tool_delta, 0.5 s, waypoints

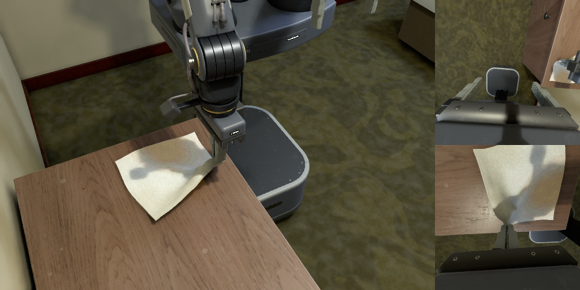R -2 609 553, 0 100 0, -47 0 88, 3. L 225 396 700, 0 100 0, -90 0 -44, 110. Camera 1470, -1 73 69, 100 1 0

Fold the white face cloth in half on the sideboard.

R499541485499500499497 L500501500
